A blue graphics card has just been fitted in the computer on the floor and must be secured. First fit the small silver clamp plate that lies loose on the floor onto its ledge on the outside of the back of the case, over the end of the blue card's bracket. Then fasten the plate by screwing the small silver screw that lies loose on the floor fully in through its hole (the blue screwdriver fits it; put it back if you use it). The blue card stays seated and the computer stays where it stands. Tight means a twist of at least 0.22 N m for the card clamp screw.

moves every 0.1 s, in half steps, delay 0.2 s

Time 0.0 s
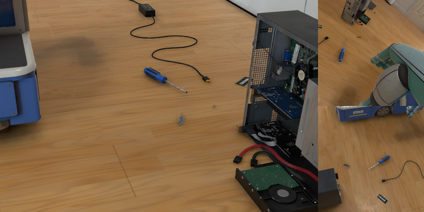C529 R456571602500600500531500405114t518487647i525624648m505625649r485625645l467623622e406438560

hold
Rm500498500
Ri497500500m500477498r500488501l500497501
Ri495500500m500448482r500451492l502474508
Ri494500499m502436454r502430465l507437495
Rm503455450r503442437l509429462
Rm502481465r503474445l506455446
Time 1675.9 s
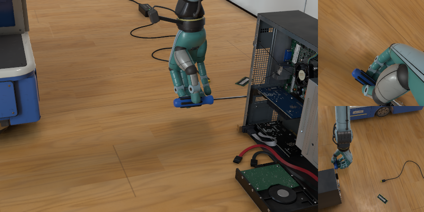C529 R523620481527576441474565571016t518539647i525573648m505574649r485570644l467573630e462465488

R507496493540500508500
R507510488535494496500
R505522484521490485500
R504522486498492480500
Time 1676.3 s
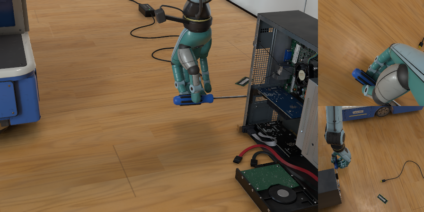C529 R523620481522587455471550582016t519539647i525573648m505574649r485570644l467573630e464465481

R501516494479494480500
R502506501468498483500t500522492i500485494
R501504506465500485500
R504496509470502491500
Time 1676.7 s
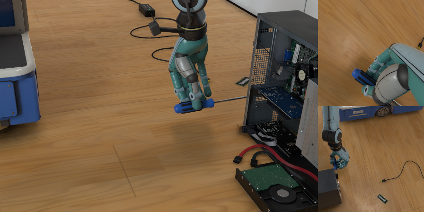C529 R524623479532582453473556578016t518539647i525573648m505574649r485570644l467573630e462465481

R503490514479504499500
R504486512488506504500
R504488509
hold
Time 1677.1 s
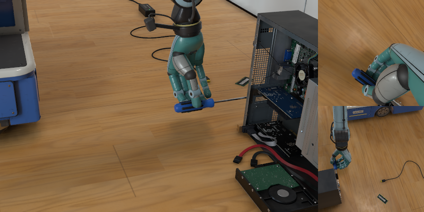C529 R524622480533575442475566571016t519539647i526573648m505574649r485570644l467573630e463464487

hold
hold
hold
R500496500
R496496500
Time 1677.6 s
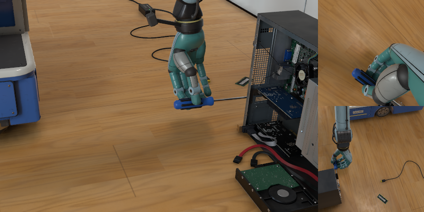C529 R524622480531574441475567570016t519539647i526573648m505574649r485570644l467573630e464464488

hold
hold
R497500498
hold
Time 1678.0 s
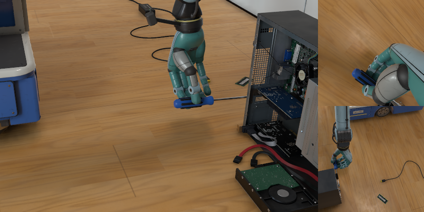C529 R523621480531574441476567570016t518539647i526573648m505574649r485570644l467573630e463464488

hold
hold
Ri498486495
R500498500
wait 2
R499498502
hold
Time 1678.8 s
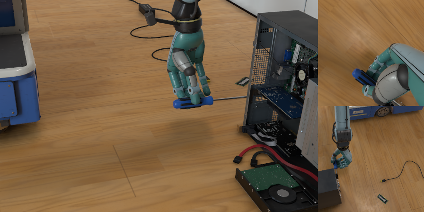C529 R523621480531574441476567570016t518539647i525573648m505574649r485570644l467573630e463463488

R500498504
hold
hold
hold
R500500500502500501500
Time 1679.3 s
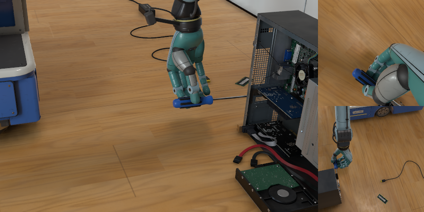C529 R523621481531574441476567570016t518539647i525573648m505574649r485570644l467573630e463463488

hold
hold
hold
hold
R501500498
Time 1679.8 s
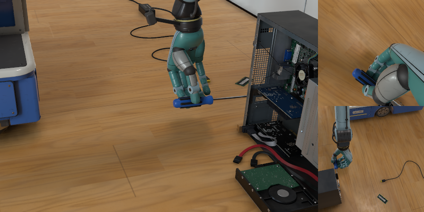C529 R523621481531575441475566571016t518539647i525573648m505574649r485570644l467573630e464463488

hold
R504500500
R506500501
hold
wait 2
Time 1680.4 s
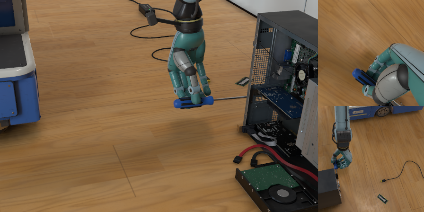C529 R523622481531575441475566571016t518539647i525573648m505574649r485570644l467573630e464464488

R501498498499498497500
R498500496
R495500497
hold
hold
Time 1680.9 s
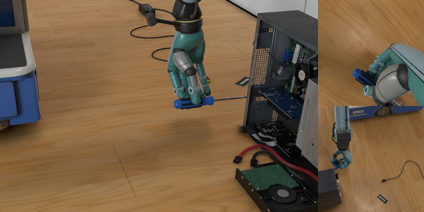C529 R523622480532574441475566571016t518539647i525573648m505574649r485570644l467573630e464464488

R498500499
hold
hold
R500498500m500493497
hold
R499496502
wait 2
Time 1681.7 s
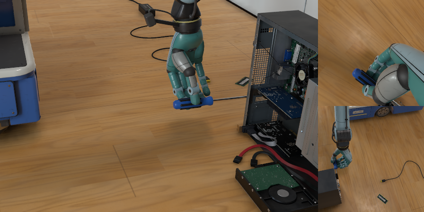C529 R523622480532574441475567570016t518539647i525573648m505574649r485570644l467573630e464463488

hold
R500500500
R502502501
hold
hold
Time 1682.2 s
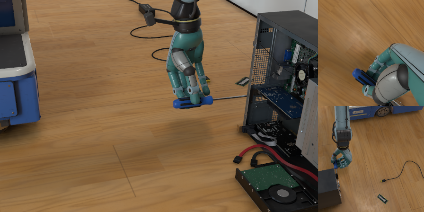C529 R523621480532574441475567570016t518539647i525573648m505574649r485570644l467573630e463463488

hold
R503500502
R506498501
R508498502
hold
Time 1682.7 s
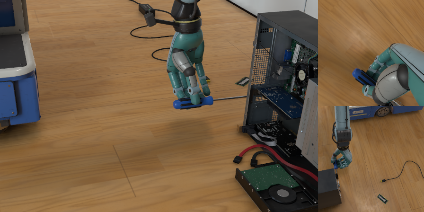C529 R523622480532574441475567570016t518539647i525573648m505574649r485570644l467573630e464464488

hold
hold
R503502507500504496500
R502504513504508493500
R500504512514508497500
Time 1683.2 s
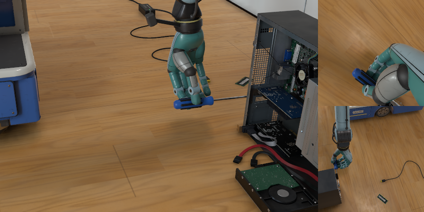C529 R523622481532574441476567571016t518539647i525573648m505574648r485570644l467573630e464464488

R502500504525504501500
R504496498534502507500
R507494493540500508500
R510488487532492513500
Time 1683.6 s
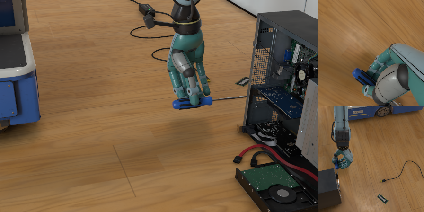C529 R523623482530579447478560577016t518539647i525573648m505574648r485570644l467573630e465463486

R514480478519484514500
R513480480500482512500
R508486486479488504500
R505494496466492493500
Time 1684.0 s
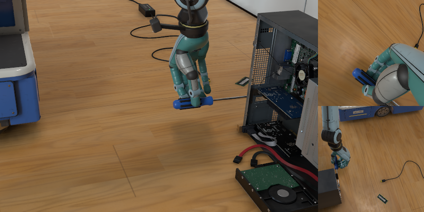C529 R524621480527587459470548582016t518539647i525573648m505574648r485569644l467573630e465463479

R502500504461496488500
R499506516468504483500
R498514527481516481500e475516544
R498514527501518487500e482512517
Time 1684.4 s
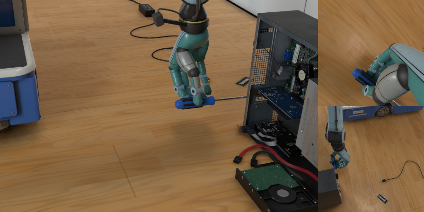C529 R524621479531578445469562572016t518539647i525573648m505574648r485570644l467573630e466462485

R499508516518512494500e491504488
R502500504529506502500e496498460
R505496496538502507500e490506444
R507496493538496507500e480516441
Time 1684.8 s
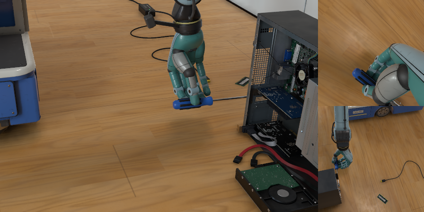C529 R523623482530578446478561576016t518539647i525573648m505574648r485569644l467573630e464463486

R508498484528488503500e478520449
R507500481510484499500
R507502485490486494500
R504502493473492490500
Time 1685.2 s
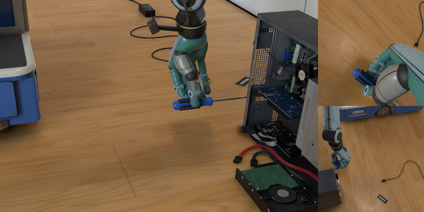C529 R523623481529587460473548584016t518539647i525573648m505574648r485569644l467573630e461466479

R503502502465498488500
R503500507465500488500e507494554
R502496513474504493500e500498545
R502488515483506501500
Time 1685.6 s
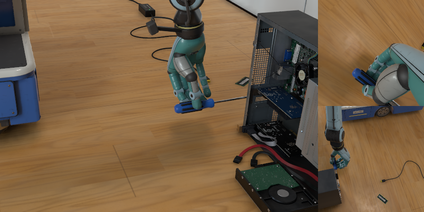C529 R524623479534580450473559576016t518539647i525573648m505574648r485569644l467573630e463465482

hold
R505490508
R505494503497502501500
hold
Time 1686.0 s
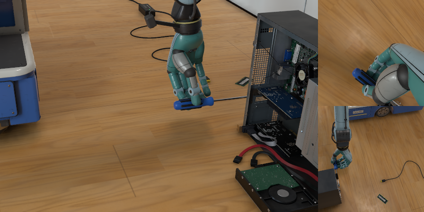C529 R523622480533575442475566571016t518539647i525573648m505574648r485569644l467573630e463464488

hold
Rt500522492i500486496
R503496502500500500500
R505490503500500504500
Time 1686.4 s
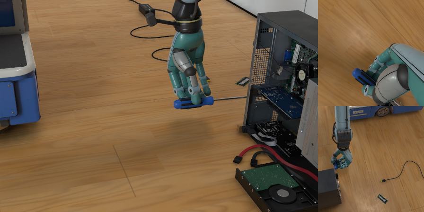C529 R523622481532574441475567570016t518539647i525573648m505574648r485569644l467573630e463464488

R505482503499502509500
R506482501509502512500
R507484497522502514500
R506488494534502514500
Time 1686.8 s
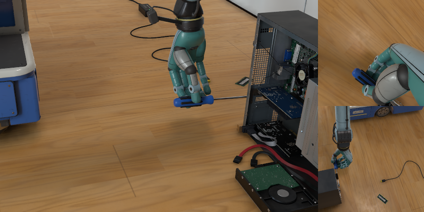C529 R524620481530575441474566570016t518539647i526573649m505574649r485569644l467573630e463464488

R507494493540502511500
R504508493536498499500
R502524492527496486500
R501526494505496480500
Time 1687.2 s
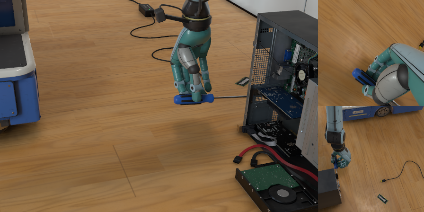C529 R524620481524586455470550581016t518539647i526573649m505574649r485569644l467573630e466462481

R502520497484498481500
R502510501471500482500
R501504506469500486500
R500500507471500489500
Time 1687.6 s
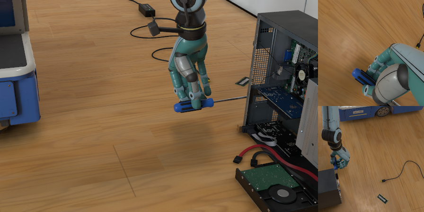C529 R524623480532583454474555580016t518539647i526573649m505574649r485569644l467573630e464464481

R503488511477500500500e518488544
R504474512481504512500e518486535
R506468509496504518500
R506474501513504520500
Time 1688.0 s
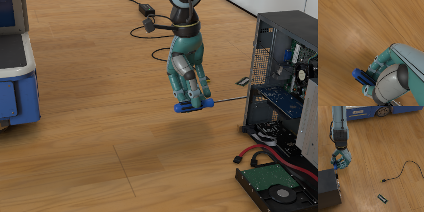C529 R524622480533575443475565572016t518539647i526573649m505574649r485569644l467573630e467462488

R507482497529502518500
R506490494540502515500
R506498490535496508500
R506506483526490500500
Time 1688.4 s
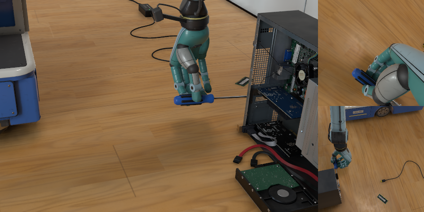C529 R524619481524583450470556578016t518539647i526573649m505574649r485569644l467573630e470460484

R505510484505488491500
R504508490486490489500
R501506498471494487500
R501504503465496485500
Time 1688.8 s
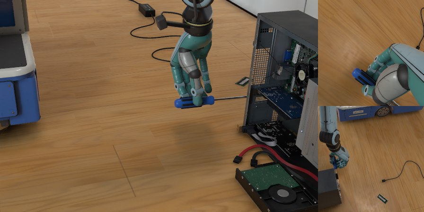C529 R524621479527586457467550580016t518539647i526573649m505574649r485569644l467573630e469461479

R501502510469500486500
R499502516479506489500
R499500521488510493500
R499500516496510495500
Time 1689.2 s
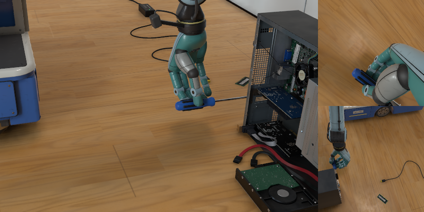C529 R524621479533576444471564571016t518539647i526573649m505574649r485569644l467573630e470460486

hold
hold
R503498502
hold
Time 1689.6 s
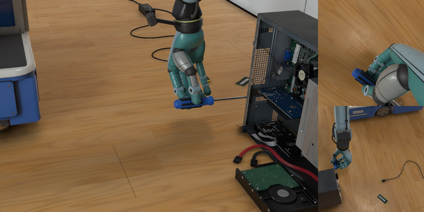C529 R524621480532575442475566571016t518539647i526573649m505574649r485569644l467573630e469461489

hold
R503506499501500494500
R503512499504500490500
R501512498510498492500e498504485
R502506497515498498500
R503498495522498502500
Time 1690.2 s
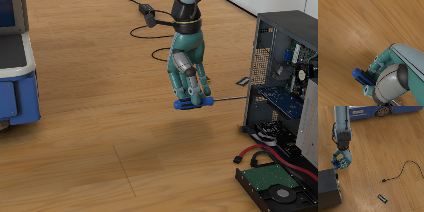C529 R523623481534574442477566571016t518539647i526573649m505574649r485569644l467573630e468462488

R504496493527498505500
R506494494534498509500
R508490491532496513500
R510484487521490515500
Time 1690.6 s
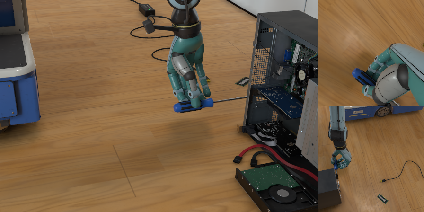C529 R524623480533580451476558578016t518539647i526573649m505574649r485569644l467573630e468461482

R508484486503488511500
R505490491483492501500
R504496498469496493500
R501500506464498490500
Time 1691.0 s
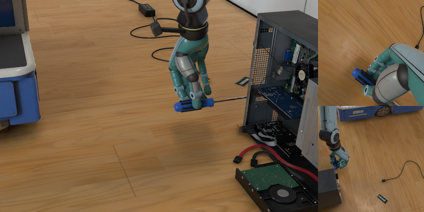C529 R524622479529587460469548582016t519539647i526573649m505574649r485569644l467573630e468462478

R501500510465500488500
R499500516476506490500
R499498521485510493500
R501498517495510497500
